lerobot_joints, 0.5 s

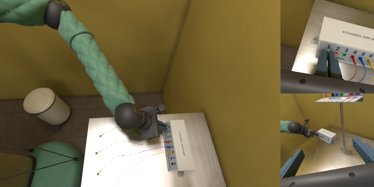R joints 3 5 20 129 66 -86 137, 641 -265 294, 62 72 -30, 76 -65 1, 110. L joints 50 39 -78 100 -164 63 73, 833 145 47, 67 0 -74, 0 -100 1, 5. Torso joints 831. Camera 716 -12 625, 4 49 -87, 100 -6 1
{"right_j1.pos": 3.1, "right_j2.pos": 4.6, "right_j3.pos": 20.0, "right_j4.pos": 128.9, "right_j5.pos": 65.8, "right_j6.pos": -85.8, "right_j7.pos": 137.3, "right_grip.pos": 100, "left_j1.pos": 49.7, "left_j2.pos": 39.0, "left_j3.pos": -77.8, "left_j4.pos": 99.8, "left_j5.pos": -163.6, "left_j6.pos": 63.4, "left_j7.pos": 73.1, "left_grip.pos": 4, "t1.pos": 830.8}

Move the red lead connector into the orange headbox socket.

{"right_j1.pos": 3.1, "right_j2.pos": 4.6, "right_j3.pos": 20.0, "right_j4.pos": 128.9, "right_j5.pos": 65.8, "right_j6.pos": -85.8, "right_j7.pos": 137.3, "right_grip.pos": 100, "left_j1.pos": 49.8, "left_j2.pos": 39.2, "left_j3.pos": -77.7, "left_j4.pos": 100.6, "left_j5.pos": -163.4, "left_j6.pos": 64.0, "left_j7.pos": 73.0, "left_grip.pos": 9, "t1.pos": 830.8}
